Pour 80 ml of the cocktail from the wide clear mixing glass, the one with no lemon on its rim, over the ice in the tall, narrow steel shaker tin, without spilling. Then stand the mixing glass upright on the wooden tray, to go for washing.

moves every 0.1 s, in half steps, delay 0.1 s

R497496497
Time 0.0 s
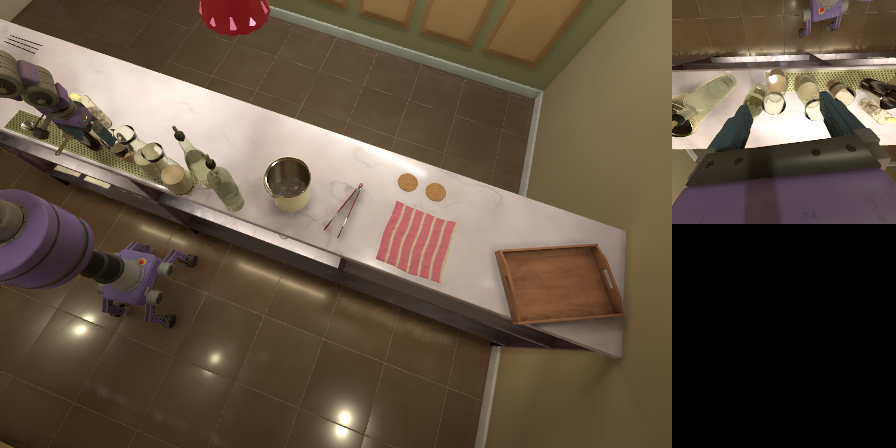C569 R320718403499600500402499520094e268646378

B499496500
B498487500
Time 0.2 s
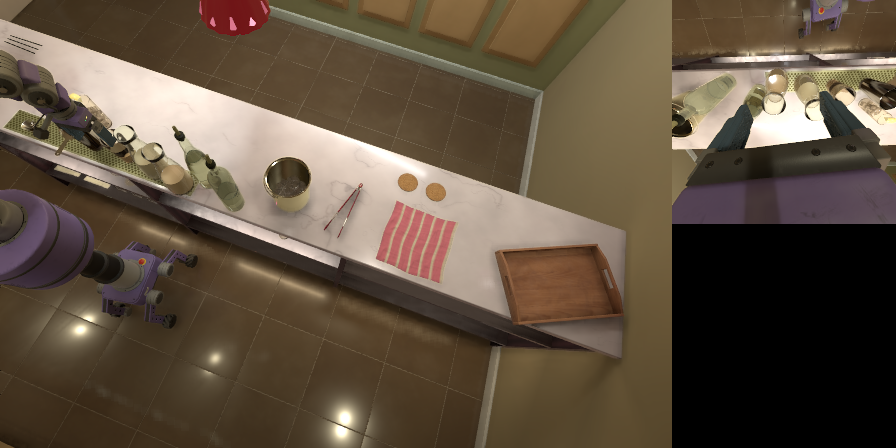C569 R320718403499600500402499520094e269646377

B496474500
R511502495 B494460500
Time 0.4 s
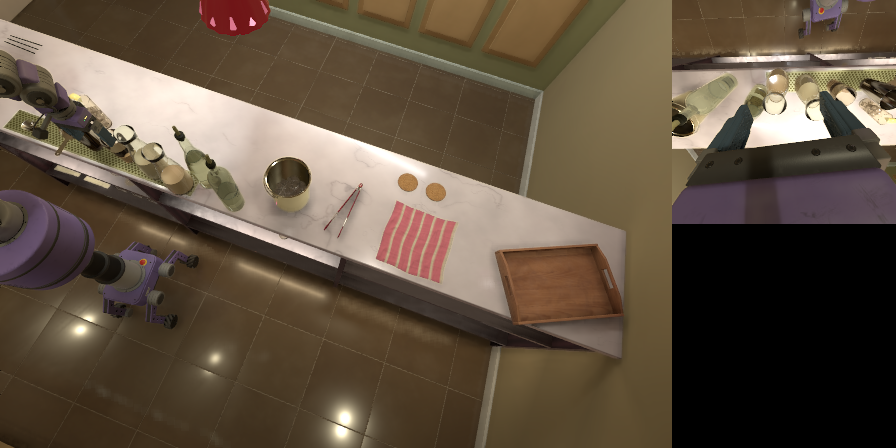C569 R320717402500600499402500520094e270647377

B493450500
B492443500
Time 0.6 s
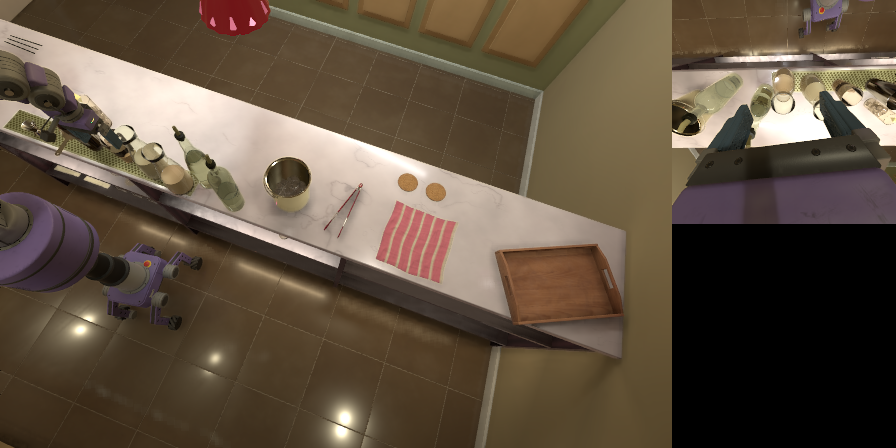C569 R333717398500600500402500520094e286647372

B491440499
B490439499
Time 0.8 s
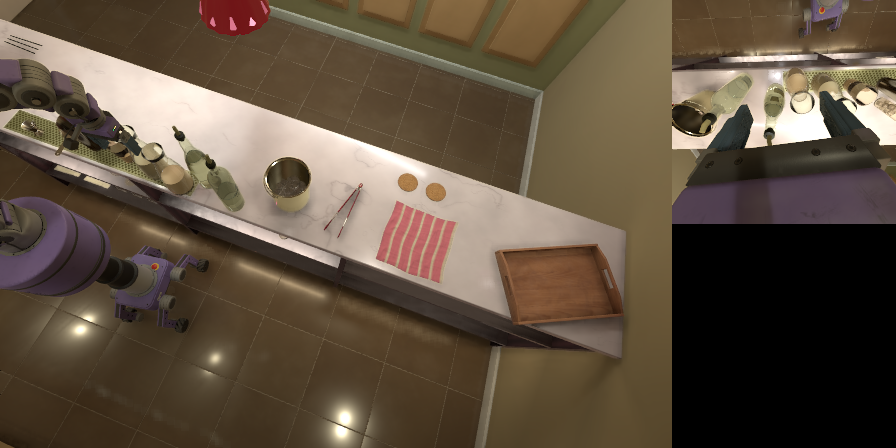C569 R345718394499600500402499520094e293648370

B491442500
B492448500
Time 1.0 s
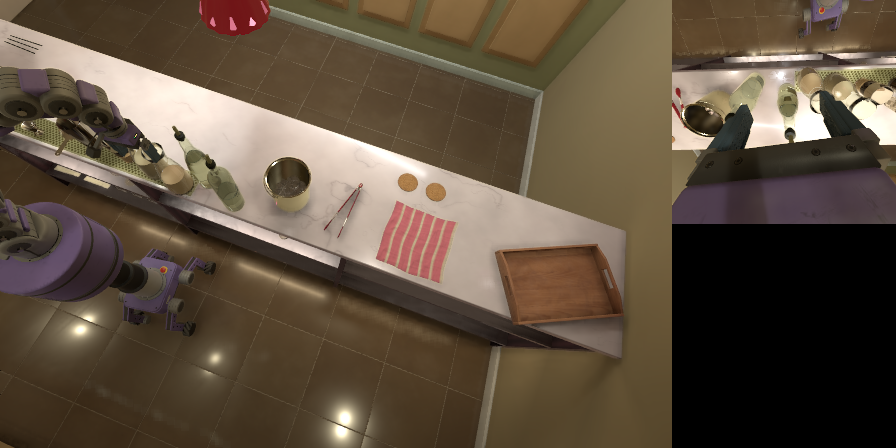C569 R359719389499600500402499520094e305647365

B493456500
B494465500
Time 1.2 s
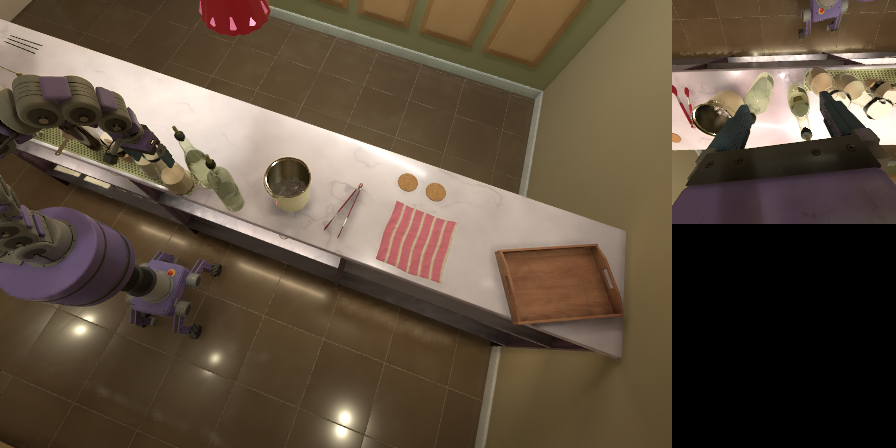C569 R372719384498600500402498520094e319646359

B496476500
B498489499
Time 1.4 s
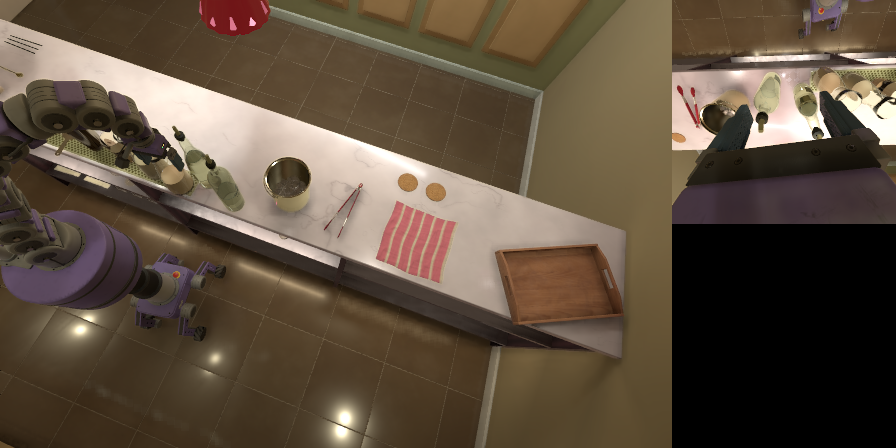C569 R377719382498600500402499520094e323646357

hold
hold
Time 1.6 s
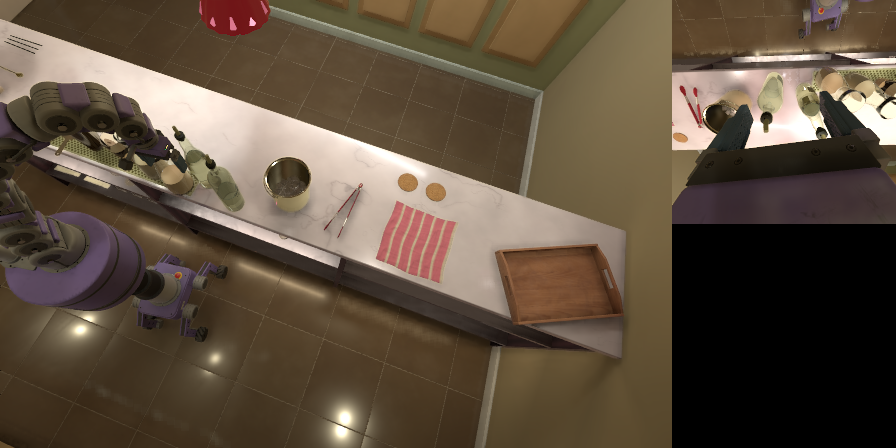C569 R377718381499600500402499520094e322645356

hold
hold
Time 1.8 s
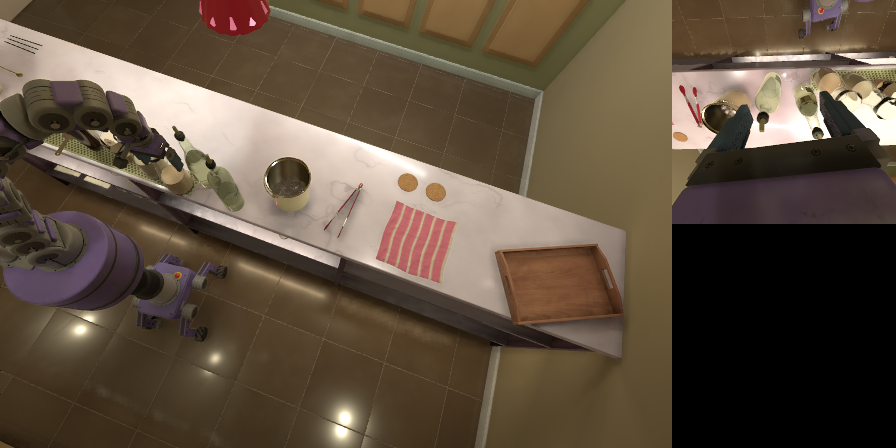C569 R374718382499600500402499520094e322645356

hold
hold
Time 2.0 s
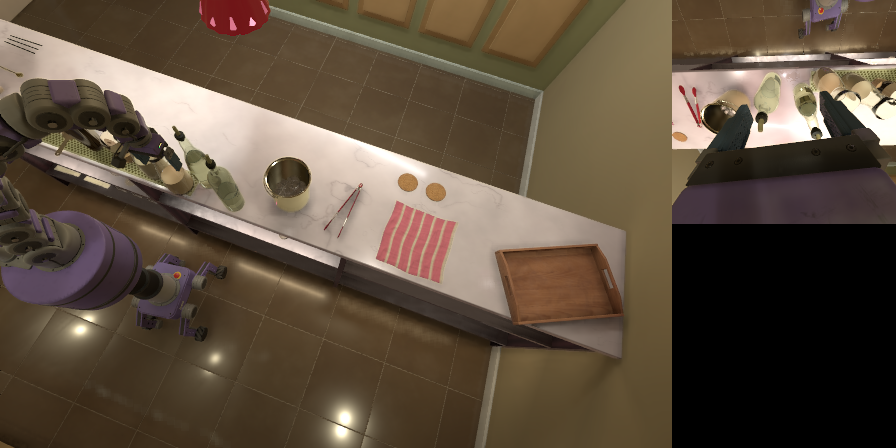C569 R375718382499600500402499520094e324646356

hold
hold
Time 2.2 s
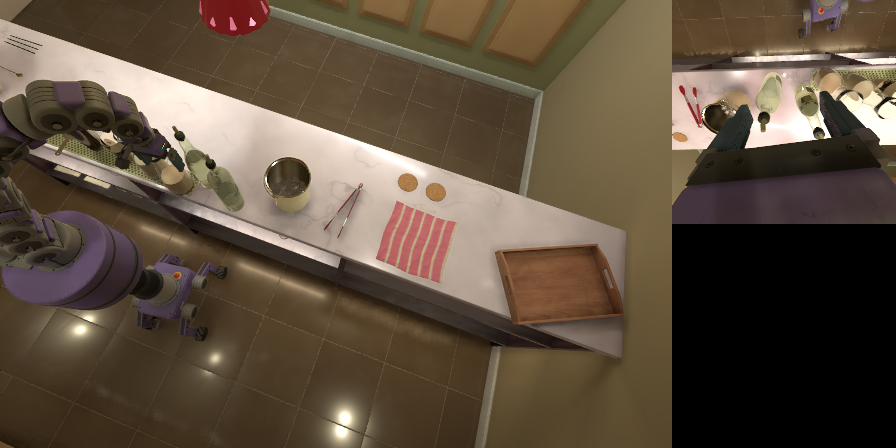C569 R377718382499600500402499520094e325647356

hold
B500500500
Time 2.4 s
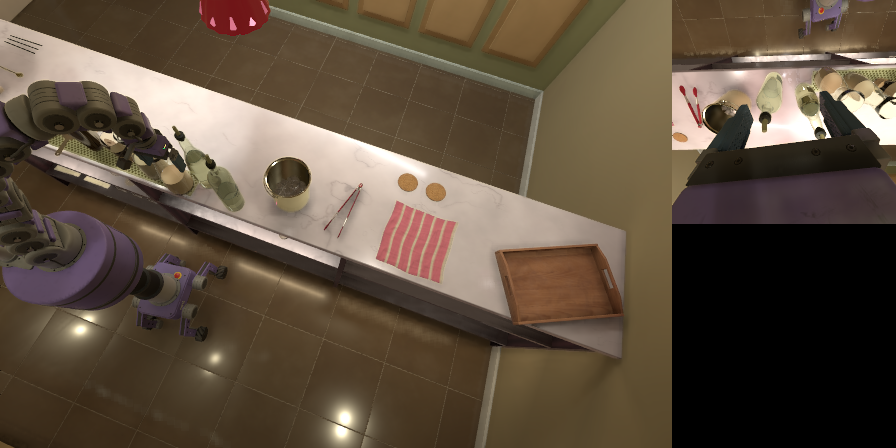C569 R377718382499600500402499520094e325647356

hold
hold
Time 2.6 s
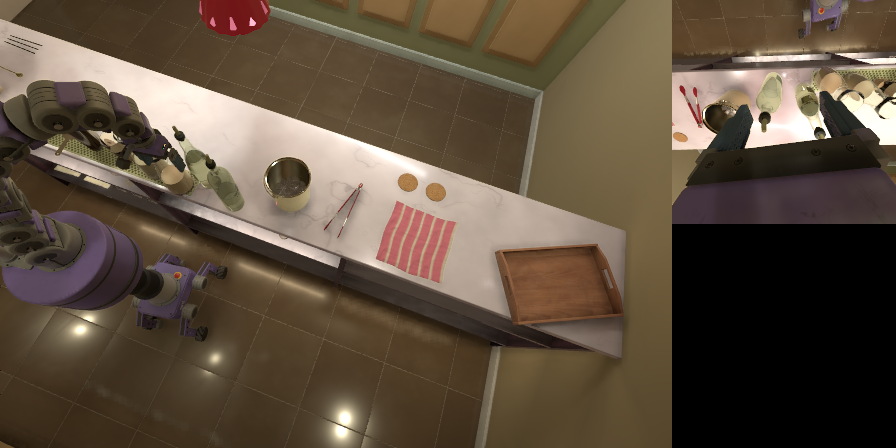C569 R376718382499600500402499520094e325646356

Re508506492
R497498497
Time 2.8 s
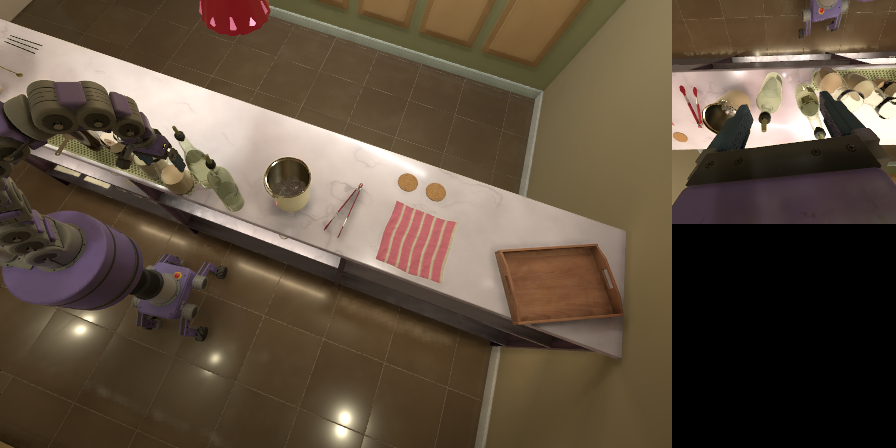C569 R377718382499600500402499520094e325647355

R489500499500498498500
R479498499497494497500
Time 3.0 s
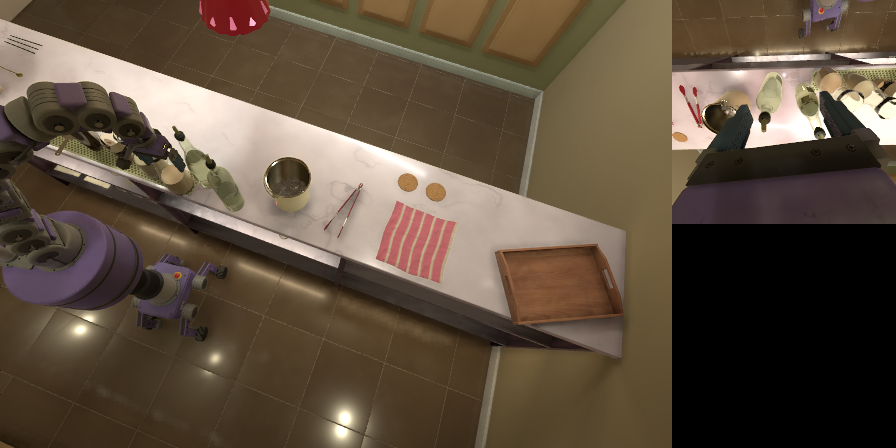C569 R376719382499600499402500520094e325647355

R457500502494488491500
R435506506493482487500
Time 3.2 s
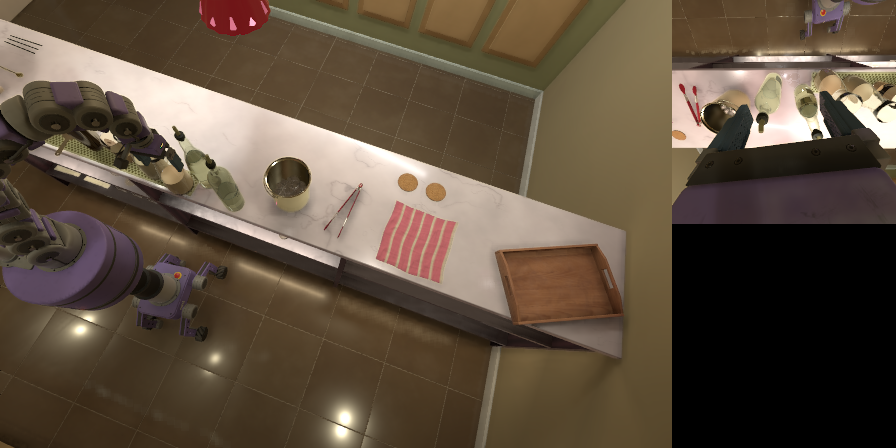C569 R372719382502600497401503515094e320645355

R419510508490476484500
R412512510487472483500
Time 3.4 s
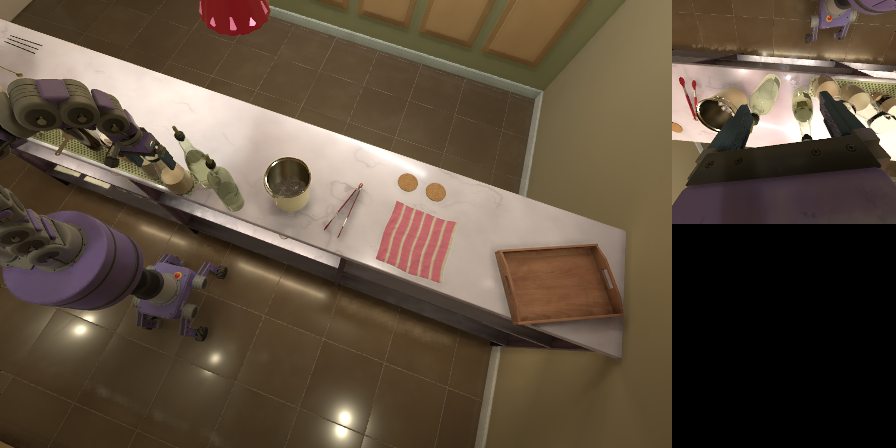C569 R366720383507600495401507509094e316644355

R408518513487472483500
R409520517489472482500
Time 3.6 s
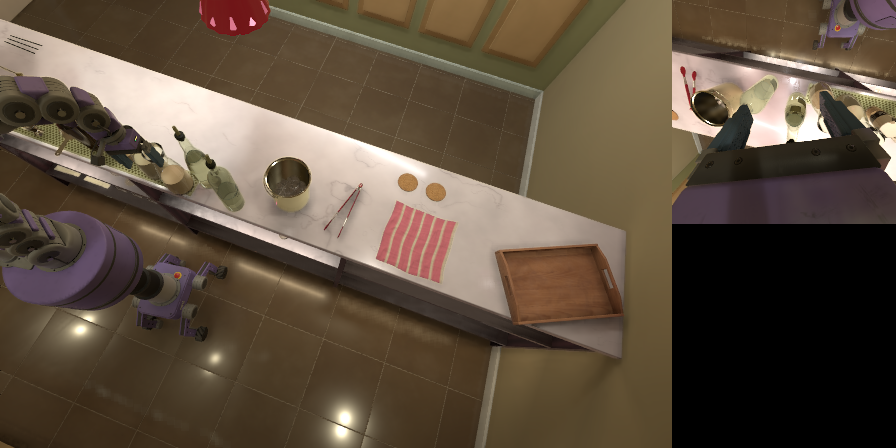C569 R354723384517598490402517495094e299641356

R410522518489472482500
R410528518487472483500
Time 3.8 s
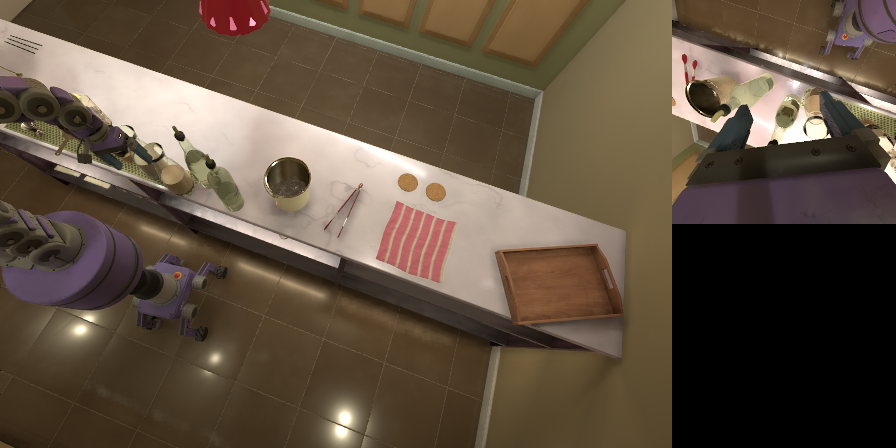C569 R344726386525596489404523483094e287642358

R413530522487472483500
R414530526487470483500
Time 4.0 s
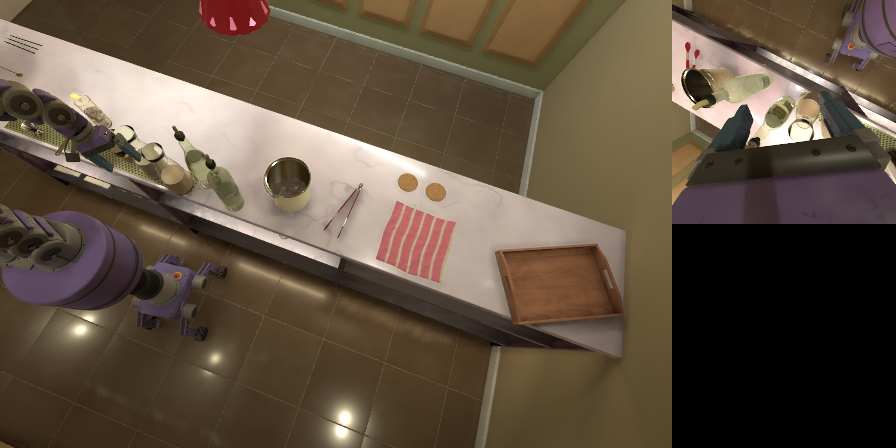C569 R335729389534593487409529472094e276643360

R413532524488472484500
R416536525488472484500
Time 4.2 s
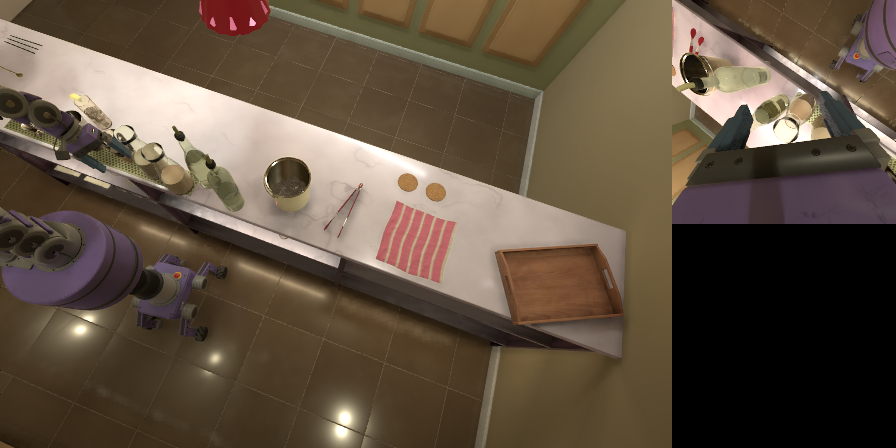C569 R325733391542590487415534460094e264646362

R422538526488472484500e426528510
R428538526490474484500e448524505
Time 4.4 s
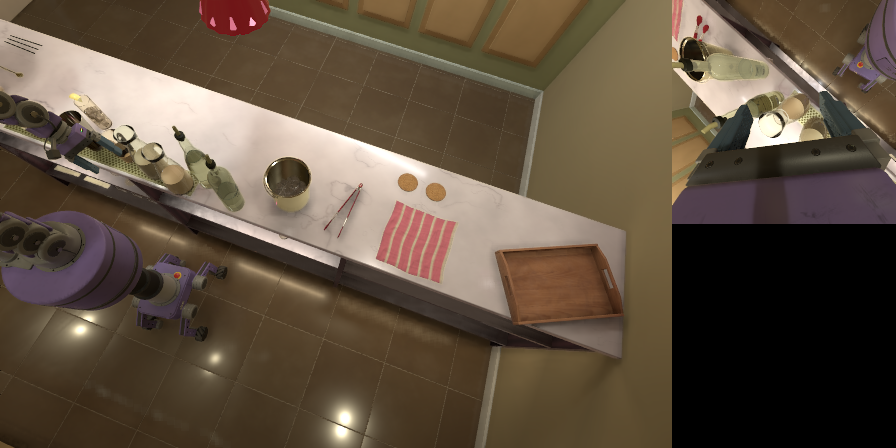C569 R317738394549586487422537450094e255650364

R430538526490476486500e453524510
R428540526488474486500e449528519
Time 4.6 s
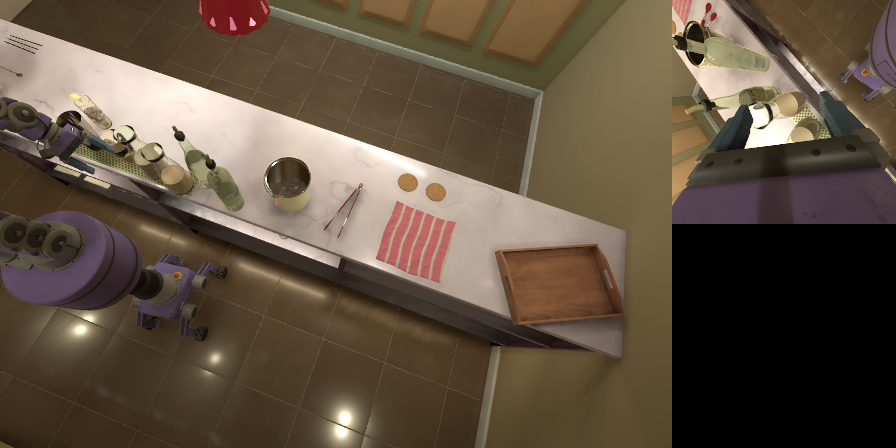C569 R309742397556582489430540441094e249653365

R429544530488474484500e445532526
R428546533490472484500e440538534
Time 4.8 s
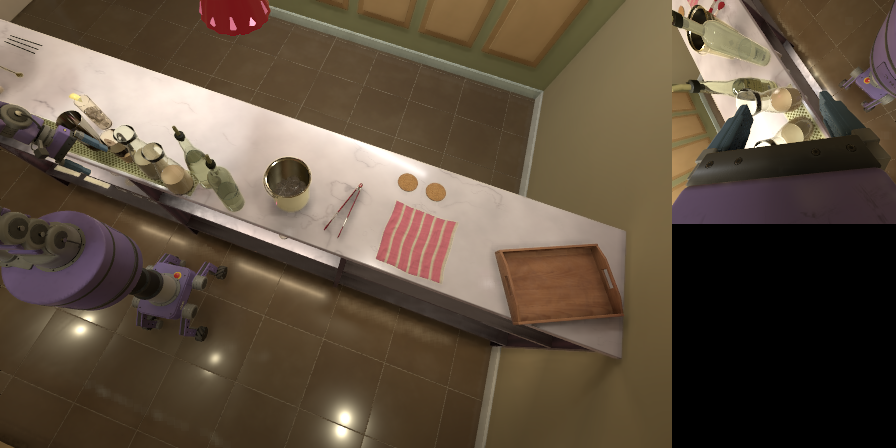C569 R301747401563578491439542433094e243656368

R426548535488472484500e429544536
R430550534487472483500e423550540
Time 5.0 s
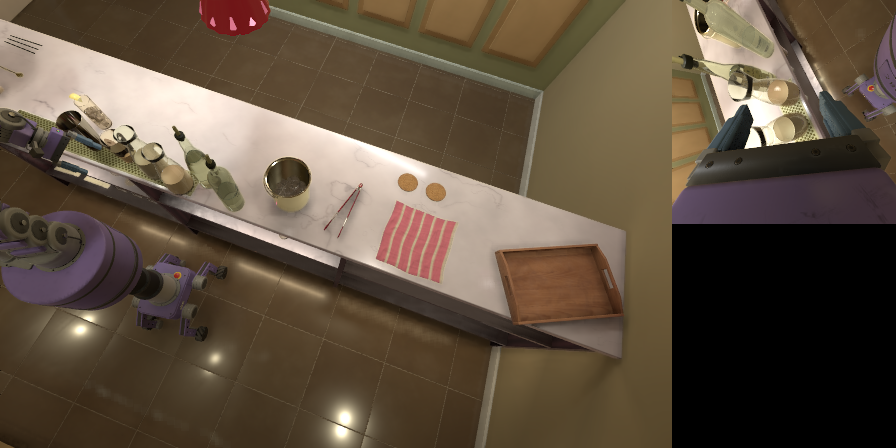C569 R293752405569573495450542425094e235661371

R433552535487472483500e419558537
R435552535488472484500e413566530
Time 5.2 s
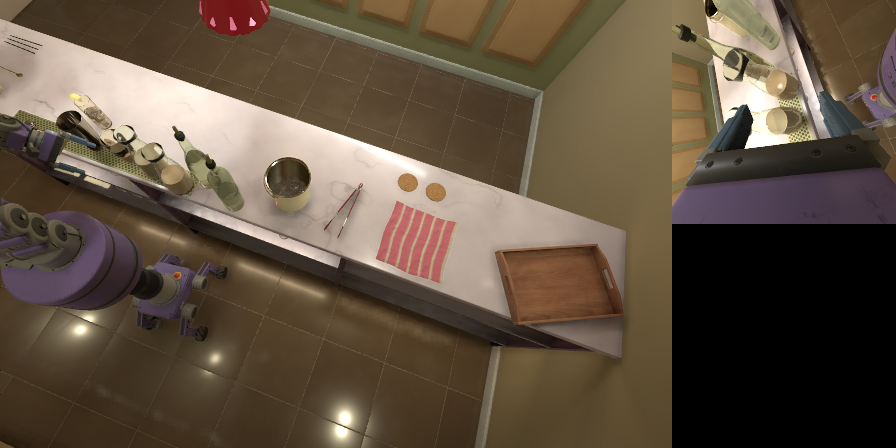C569 R285758409574567499461542418094e225668376

R439552536488472484500e412570526
R443552535488470484500e417574523
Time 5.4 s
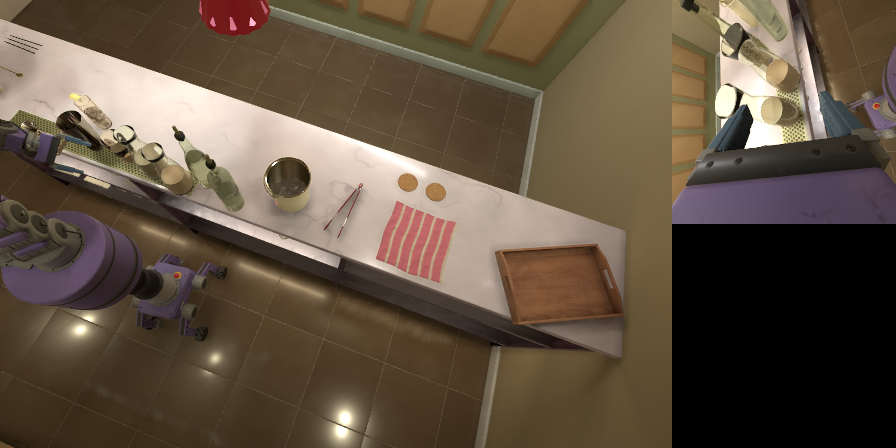C569 R280763412577563503470540413094e220672377

R447554536487470483500
R449554535487472483500
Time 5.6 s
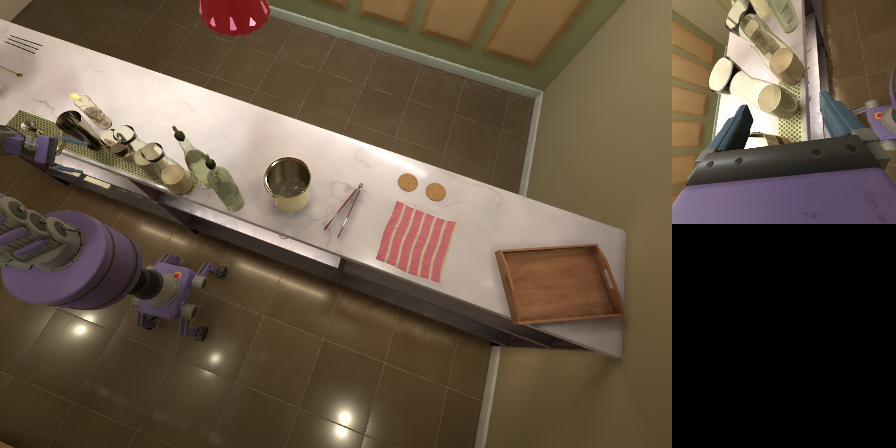C569 R272770417582556510487537408094e206685381

R452554537490472484500
R456556538488472484500
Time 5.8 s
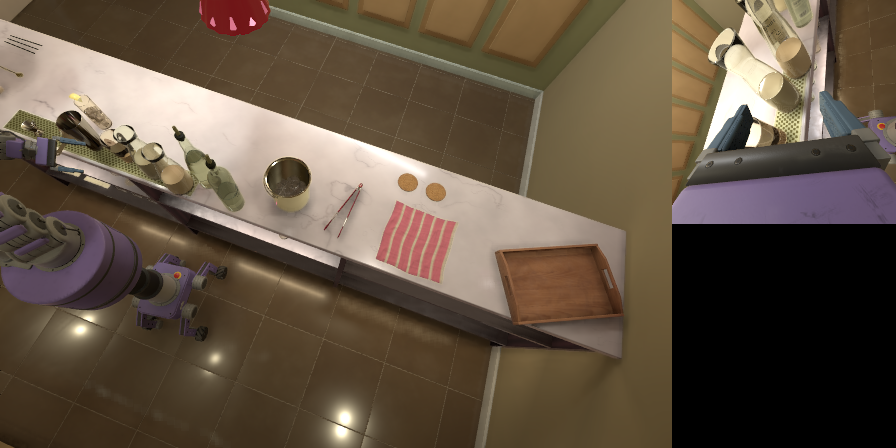C569 R266777422584551517499533406094e198694382

R460554537487472483500
R462556538487470483500
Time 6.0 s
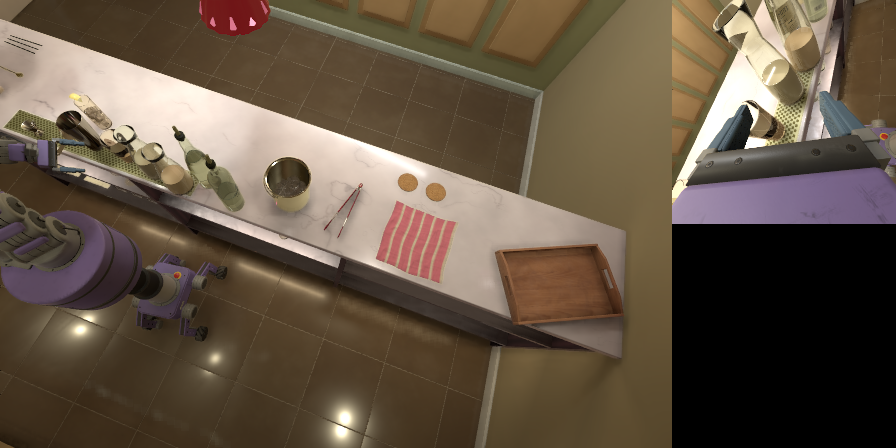C569 R262783426586546523511528405094e192704383

R466554537490470484500
R472554536488472484500
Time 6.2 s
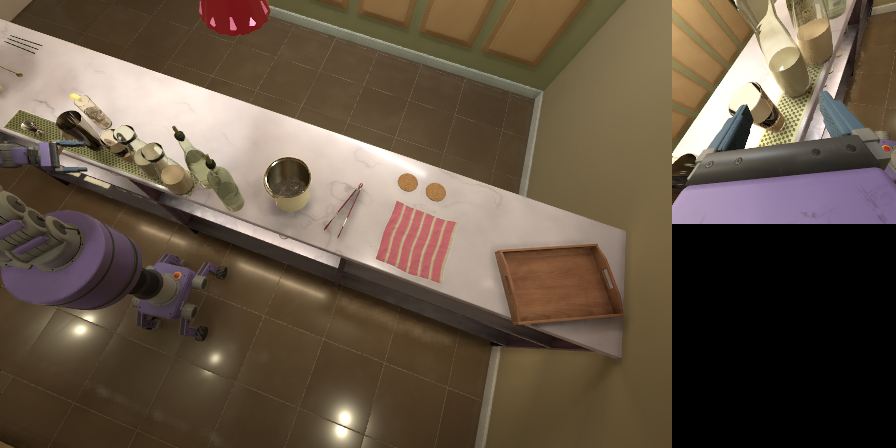C569 R258788430586542529521524405094e189709383

R474554537487472483500
R477554539487470483500
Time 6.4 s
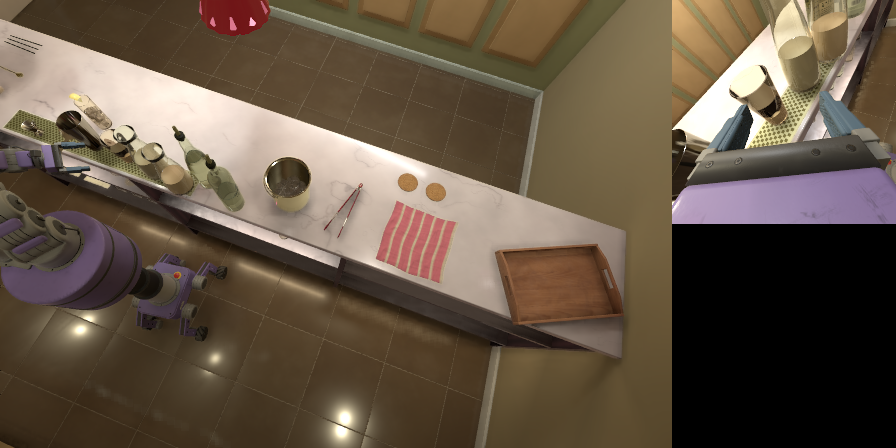C569 R254796435585537538535516407094e184722383

R484552535489470482500
R489544532490474484500e497564505
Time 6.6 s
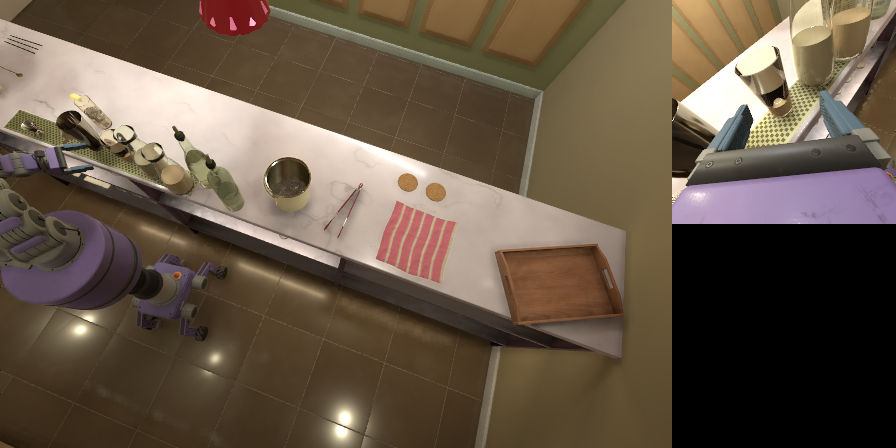C569 R252802440583533546546509411094e183731382

R494538524491478488500e500552510
R496526517494484493500e501532506
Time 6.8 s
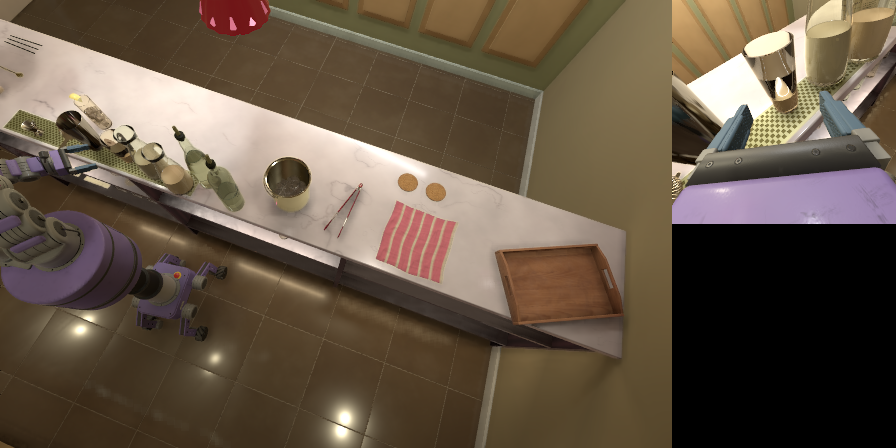C569 R251805442581531550551504414094e183734383

R498512509497490497500e501520504
Re499506504
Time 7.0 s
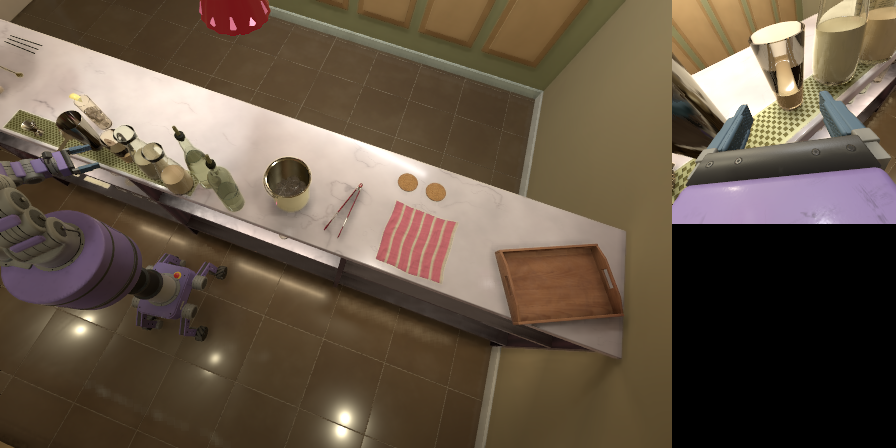C569 R250808444579529554556500417094e183739383

R501498498
R503498497500500500500
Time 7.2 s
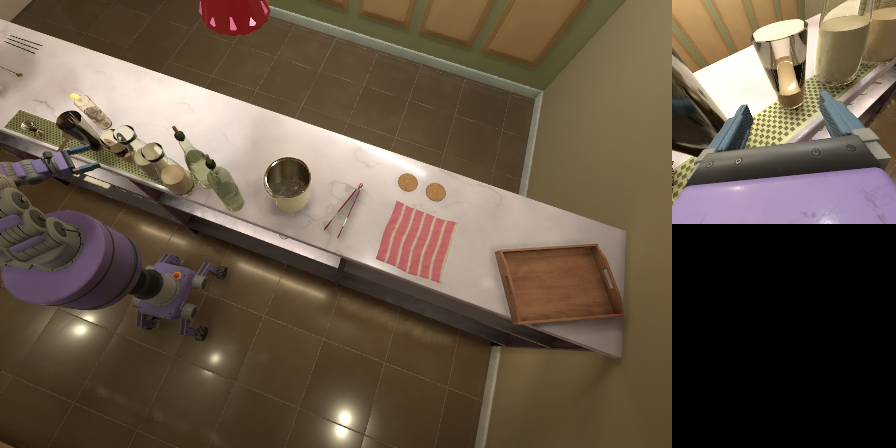C569 R251808444579530554557500418094e183739383

hold
R506498499
R516500504
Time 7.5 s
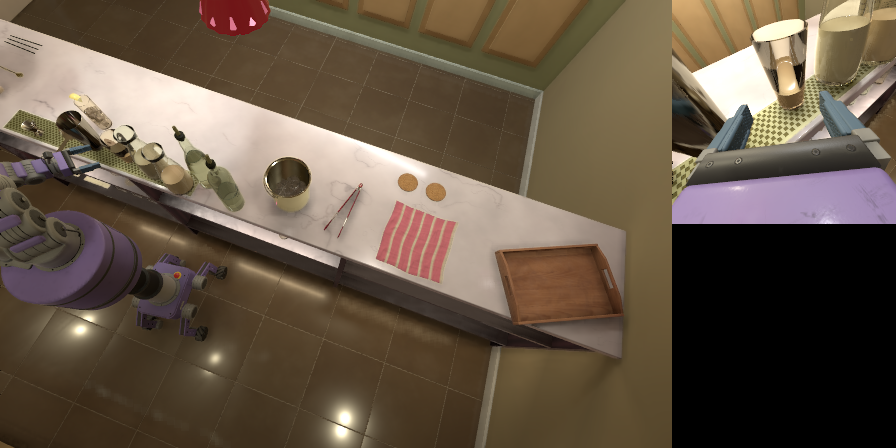C569 R251809444579529554557500418094e183739384

R530502513
R550508527e530510546
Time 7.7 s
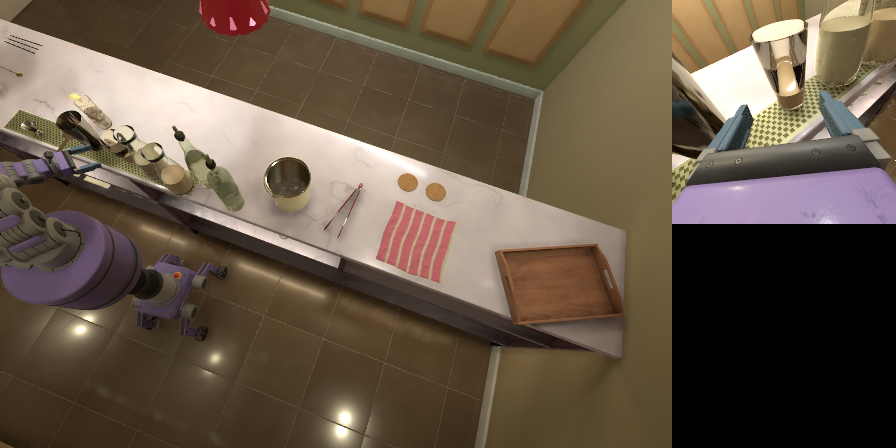C569 R253809445579529554557500418094e185740386

R563514536e542516560
R567516539e549518562
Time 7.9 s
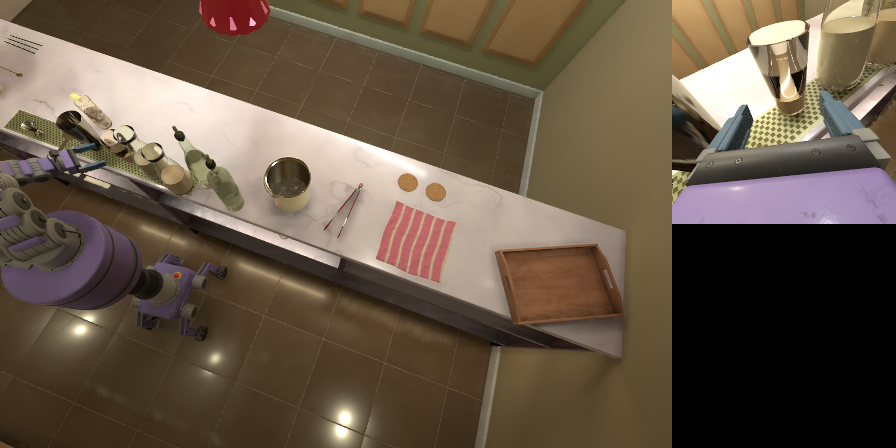C569 R259810449579529554556500417094e190742392

R563514536e548514558
R549512529e540510552
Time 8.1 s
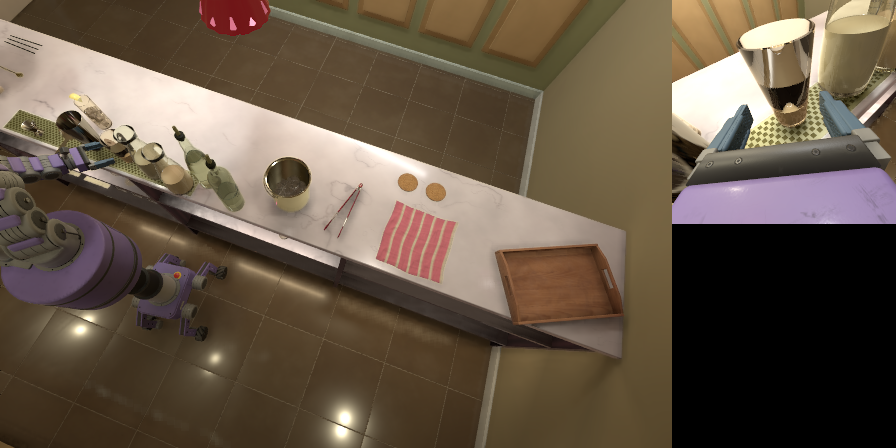C569 R266812453579529554556500417094e195743399

R537510524e533508543
R532508519e530506536
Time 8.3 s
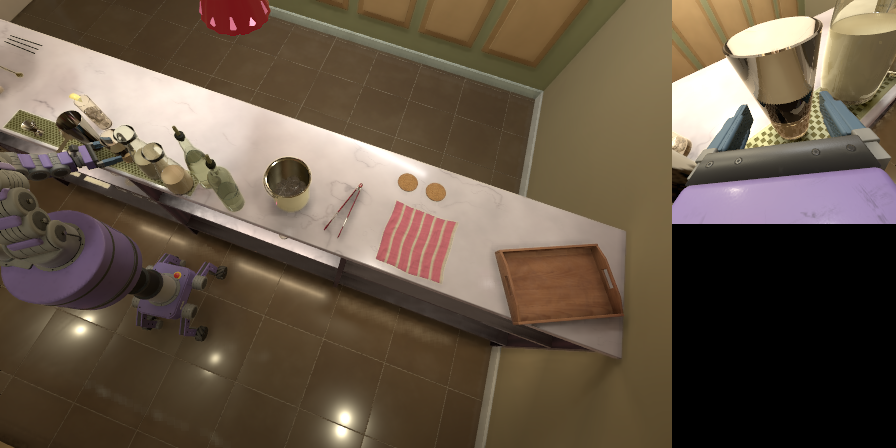C569 R271814457579530554556500417094e199744404

R529506516
R525504510
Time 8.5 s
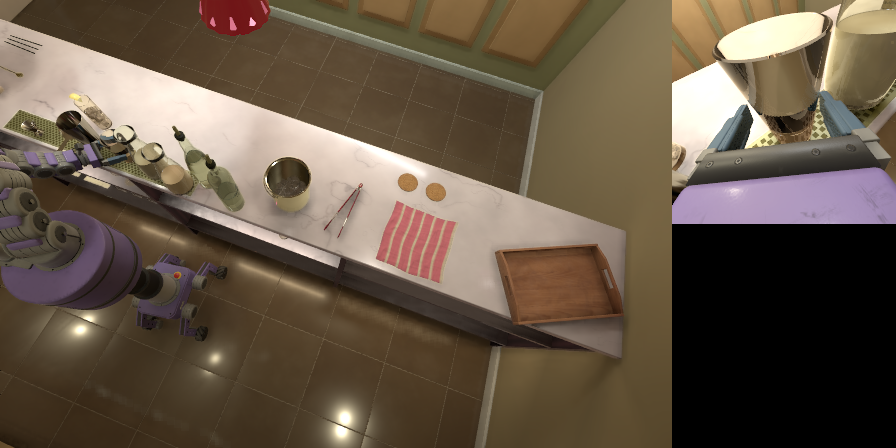C569 R274815459579530554556500417094e202745407

R518502508
R509500502
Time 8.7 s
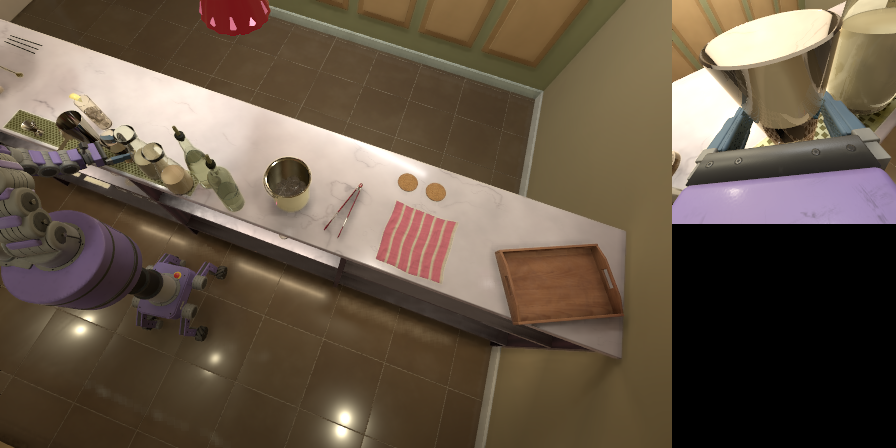C569 R276816460579530554557500417094e204745408

hold
hold
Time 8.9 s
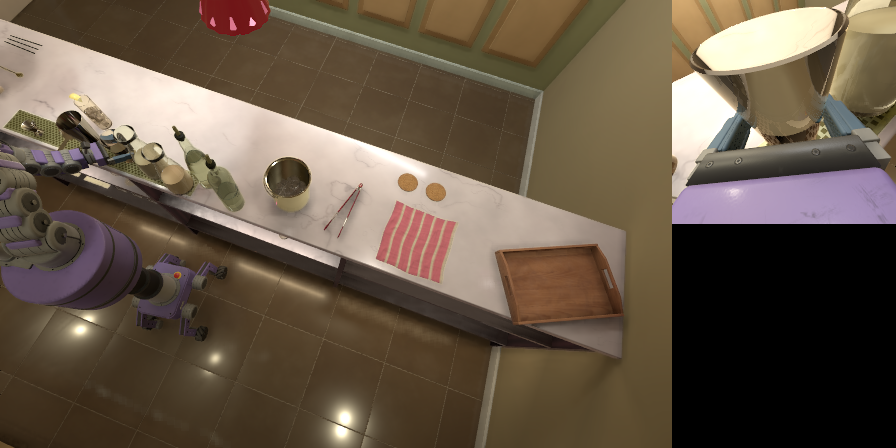C569 R277816461579530554557500418094e204745408

R501496498502500500460
R501496498502500500460
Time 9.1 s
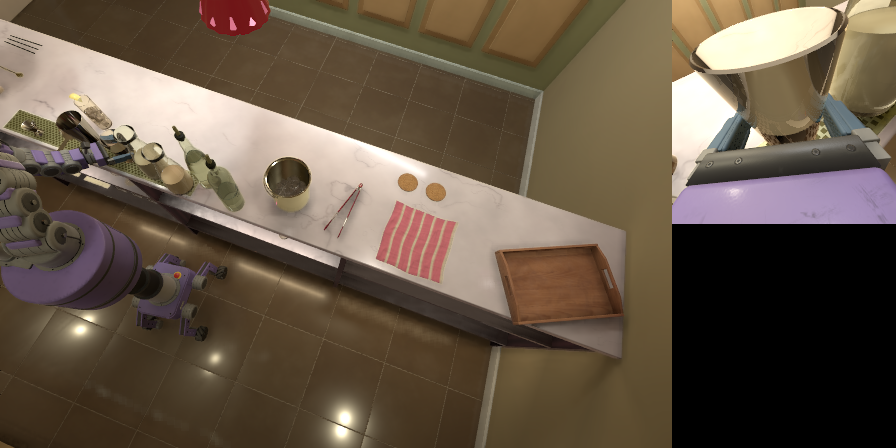C569 R277816461579530554557500418094e204746408

R503498497500500500460
R503498497500500500490
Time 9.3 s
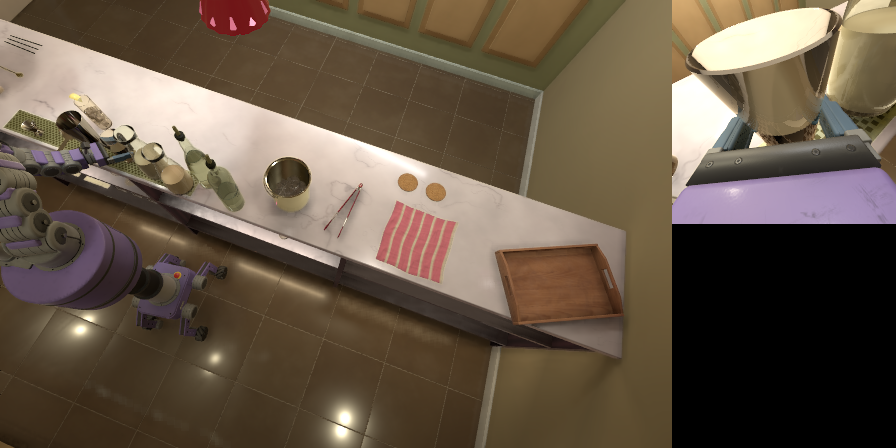C569 R277816461579529554557500418081e204746408

R503498497500500500490
R501498498500500500490
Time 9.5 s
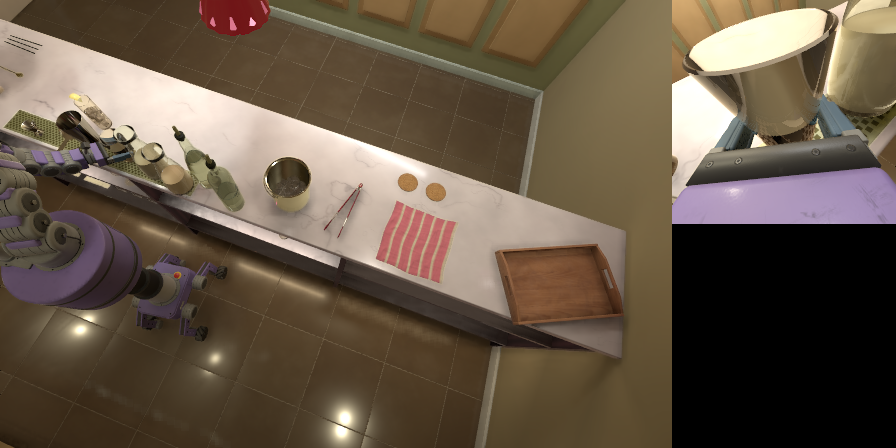C569 R277816461579529554557500418081e204746408

R501494498
R501482498
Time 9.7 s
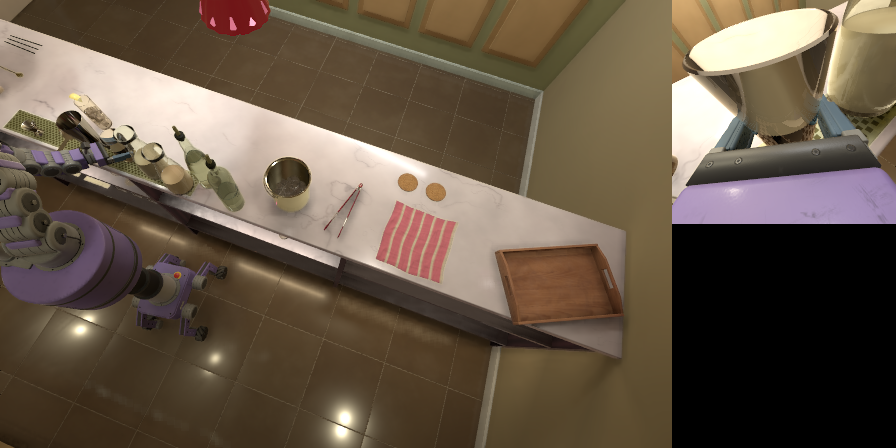C569 R277816461579529554557500418081e204746408

R501464498498500499500
R499440494495498495500
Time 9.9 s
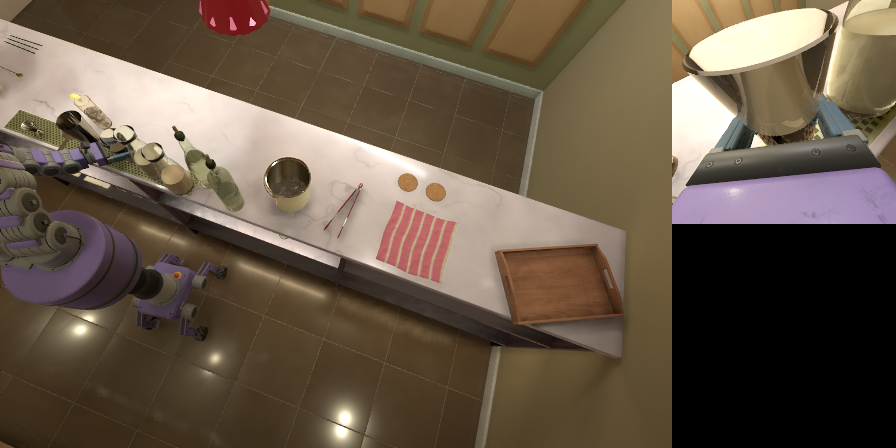C569 R277815461579529554557500418081e204745407

R495420495490494492500
R491410496482492486500
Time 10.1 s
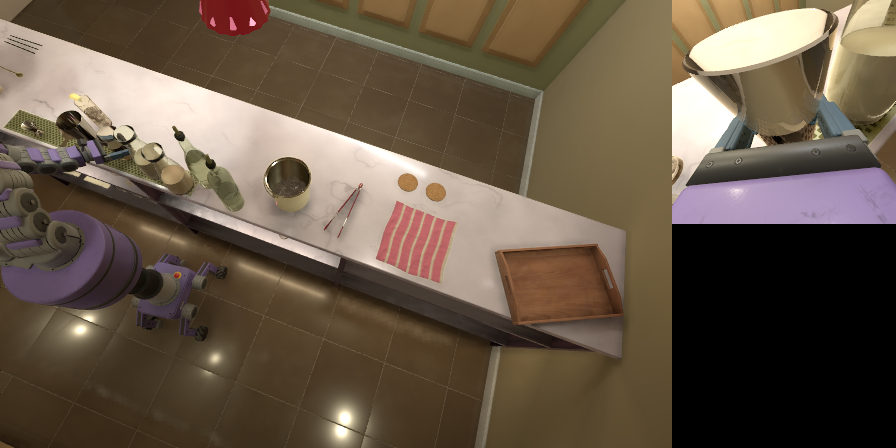C569 R277810461579530554557497418081e203740406

R488414495474492480500
R484426496472490480500
